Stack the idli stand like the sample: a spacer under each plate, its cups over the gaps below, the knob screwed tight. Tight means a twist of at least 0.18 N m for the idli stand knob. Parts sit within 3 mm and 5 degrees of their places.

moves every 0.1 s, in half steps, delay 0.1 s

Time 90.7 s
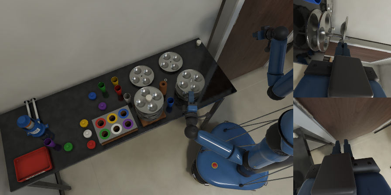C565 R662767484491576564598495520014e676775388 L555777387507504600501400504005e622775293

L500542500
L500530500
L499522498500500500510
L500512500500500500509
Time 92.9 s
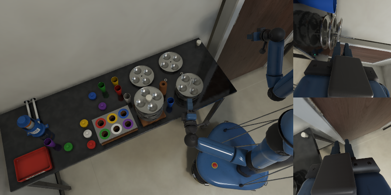C565 R646768478477576561597515517033e677775384 L550775375498510599510401510014e627774293

R407508465484504536500 L464466474486476525500
R409510464480504534500 L460466474483476524500
R406510464479504532500 L457468474482478523500
R406508464476504532500 L453468475481478521500
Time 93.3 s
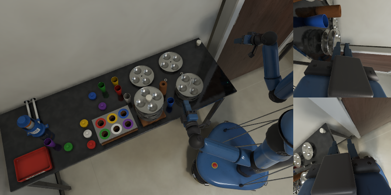C565 R629770471462576553592538511033e677775384 L542768369480519596523406524014e629774293

R407506462475504530500 L451468476478478521500
R407508462472504527500 L450468474477480519500
R409510461471504525500 L449470472477480519500
R409508461468504525500 L449472470474480518500
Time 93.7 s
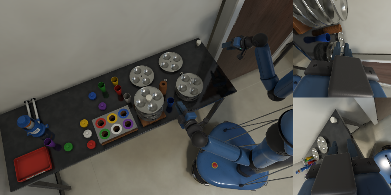C565 R606772461446576537581559496033e675775387 L530760363460532586533417546014e624775294

R410508463466504521500 L448474468473482517500
R410508463465504517500 L448480461472482515500
R412508462464504515500 L452488453470480514500
R412508462463504514500 L461500444469482512500
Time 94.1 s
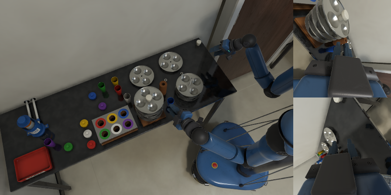C565 R589774454438575522573566479033e669775393 L520756356446542573534431564014e616775297

R414506461464504511500 L472514436469484507500
R414506461463504507500 L482528432467484506500
R415508462462502505500 L489536432467484506500
R416508464461502500500 L494544433467484501500
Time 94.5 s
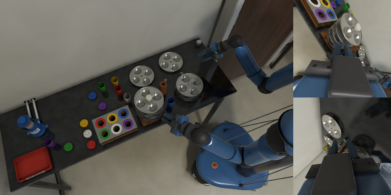C565 R569775445434575503567561459033e659772400 L515760341435553554528451582014e617775296

R417506463462504498500 L498546431466484500500
R416508461462504495500 L498548428466486497500
R416510461464504494500 L500550427465486493500
R419510462464504491500 L501550428466488490500
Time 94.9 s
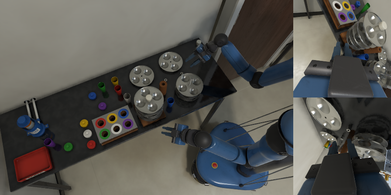C565 R551778436436575483568544441033e646767406 L514771326431565531518474595014e621775296

R420512463465504488500 L502548430469488490500
R422518462465504485500 L502542440475490488500
R424522461466504483500 L501532453480494489500
R427528463469504480500 L500516473
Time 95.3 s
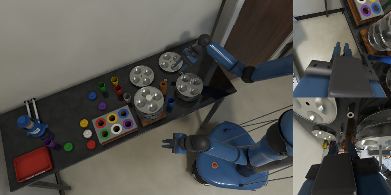C565 R534781428443574465569520430033e631759410 L514781312435575511510493599014e622775296

R437534466475504481500 L500506490497498500500
R453538472485502489500
R469536480494500495500
R484522492 L501498502
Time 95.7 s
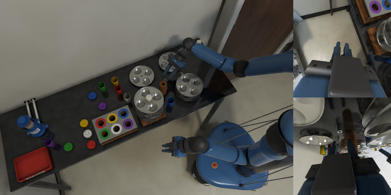C565 R521789420451574454569500427033e621751412 L514782310436576508508496600014e622775296

hold
R501502502
hold
hold
